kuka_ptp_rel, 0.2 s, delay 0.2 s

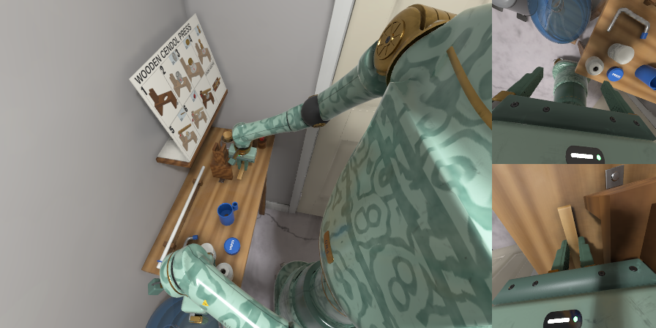R joints 15 32 -17 50 58 -70 -70, 367 -461 820, 5 -1 -100, 98 -18 5, 18. L joints 21 -5 -28 82 51 -128 75, 407 62 979, 0 0 -100, 0 -100 0, 110. Torso joints 555. Base. Camera 273 158 1620, 8 -62 -78, -100 -7 -5

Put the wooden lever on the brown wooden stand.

R: PTP_REL {A1 -3.18, A2 2.07, A3 0.86, A4 7.41, A5 0.52, A6 -3.30, A7 4.72}
R: GRIP(0.2)
L: PTP_REL {A1 -0.06, A2 0.02, A3 0.01, A4 0.11, A5 0.01, A6 -0.05, A7 0.02}
